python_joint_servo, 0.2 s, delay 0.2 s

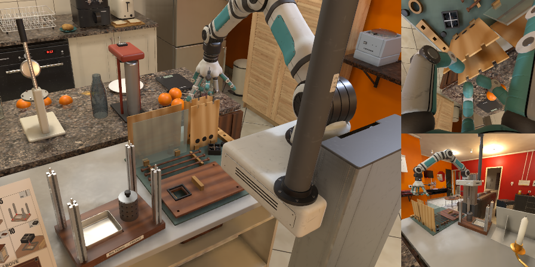R joints 10 51 77 1 47 -11, 714 -110 276, 9 0 -100, 100 0 9, 28, tips 0 -22 133, 112 -37 130, 13 18 132, -13 18 133, -113 -37 129. Torso joints 985. Base. Camera -428 679 935, 70 -47 -53, -53 -84 5
arm.servo_j([0.176, 0.882, 1.352, 0.025, 0.822, -0.191])
arm.gripper.move(0.028)
arm.move_thumb(0.000, -0.022, 0.133)
arm.move_index(0.112, -0.037, 0.130)
arm.move_middle(0.013, 0.018, 0.132)
arm.move_ring(-0.013, 0.018, 0.133)
arm.move_little(-0.113, -0.037, 0.129)
torso.move(0.985)
base.move(0.000, 0.000, 0.000)

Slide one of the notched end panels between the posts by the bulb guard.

arm.servo_j([0.175, 0.948, 1.349, 0.030, 0.752, -0.195])
arm.move_index(0.114, -0.037, 0.128)
arm.move_middle(0.012, 0.017, 0.132)
arm.move_ring(-0.013, 0.019, 0.133)
arm.move_little(-0.112, -0.037, 0.129)
